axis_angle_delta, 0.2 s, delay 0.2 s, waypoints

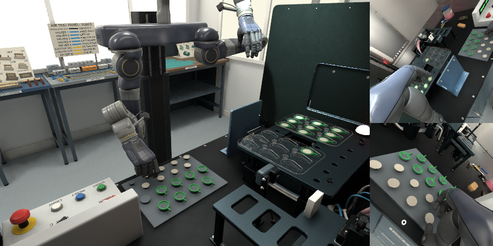R 364 -300 819, 0 0 -100, 97 23 0, 19, tips 17 23 106, 17 71 108, 6 44 74, -10 40 66, -21 39 59. L 310 211 1175, 0 0 -100, -89 47 0, 96, tips 15 12 123, 21 -106 124, 4 -106 125, -13 -107 122, -28 -104 102. Base. Camera 937 -563 1323, -72 54 -44, 60 80 0

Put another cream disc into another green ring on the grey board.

right position: 0.0 0.0 -0.6; rotation: -0.93 -0.31 0.21 0.3; gripper: 1.2; thumb: 0.1 0.5 0.0; index: 0.1 -0.5 0.0; middle: 0.0 0.0 0.0; ring: 0.0 0.0 0.0; little: -0.1 0.0 -0.1
left position: 0.0 0.0 0.0; rotation: -0.29 0.80 0.53 0.2
base: 0.0 0.0 0.0
